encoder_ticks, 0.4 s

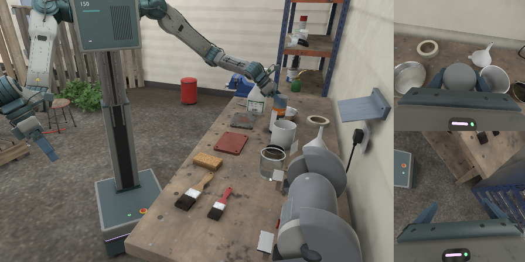R joints 36 14 80 35 -103 82, 699 -281 206, 22 36 -91, 94 17 29, 110. L joints 4 51 88 12 -60 57, 576 704 171, 50 56 -65, 75 -66 0, 65. Torso joints 945. Camera 1488 -153 633, -81 36 -47, 40 91 0
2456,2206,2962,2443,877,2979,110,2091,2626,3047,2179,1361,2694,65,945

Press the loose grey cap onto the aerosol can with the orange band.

2457,2205,2961,2441,878,2979,110,2090,2623,3044,2173,1366,2695,92,945
